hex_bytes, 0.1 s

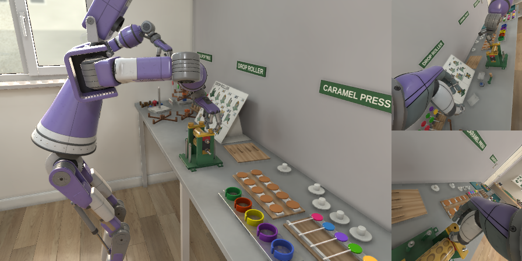R 71 408 1140, 0 100 0, 76 0 -65, 26, tips 16 28 124, 25 69 126, 6 69 125, -10 43 56. L -175 198 1609, 0 100 0, -94 0 34, 34, tips 15 -22 124, 24 -71 125, 6 -71 125, -10 -40 66. Base. Camera 592, 0 35 94, 100 -1 0

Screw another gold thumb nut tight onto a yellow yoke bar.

8088097F480280653FA4F8008008007F38098008007F27FF80080D80D800800800800800800A64800800800800800800800800800800800800800800800
